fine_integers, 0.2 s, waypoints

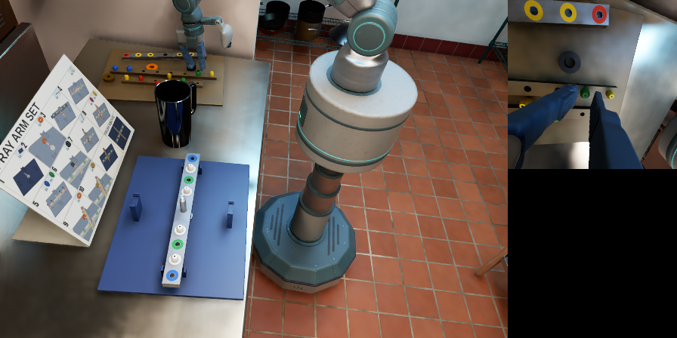R 553 -122 956, -16 0 -99, -99 -1 16, 25. Base. Camera 266 1017 1777, 2 -65 -76, -98 -15 10
55292,-12233,95609,21443,-21308,-1706,2517,0,0,0

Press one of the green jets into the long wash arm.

55271,-12124,94064,21438,-21313,-1704,2517,-1,0,0
